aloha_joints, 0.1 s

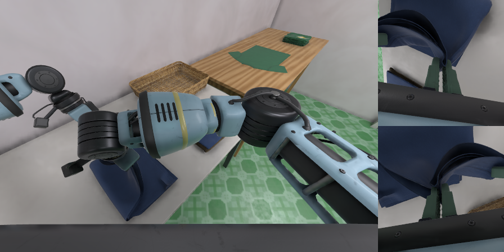R joints 112 -12 -90 93 64 -81 143, 393 207 160, 30 26 -92, 53 75 39, 5. L joints 125 62 -104 98 115 -79 -6, 478 307 158, -16 -35 -92, 58 72 -38, 8. Torso joints 403. Base. Head 0 50. Camera 192 0 543, 64 0 -77, 0 -100 0
[2.179, 1.079, -1.824, 1.710, 2.014, -1.373, -0.111, 0.07, 1.951, -0.215, -1.568, 1.620, 1.117, -1.418, 2.490, 0.05, 0.403, 0.000, 0.000, 0.000, -0.002, 0.872]

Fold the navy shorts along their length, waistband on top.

[2.179, 1.046, -1.831, 1.688, 2.003, -1.393, -0.099, 0.06, 1.932, -0.190, -1.560, 1.627, 1.119, -1.394, 2.484, 0.04, 0.403, 0.000, 0.000, 0.000, -0.002, 0.872]
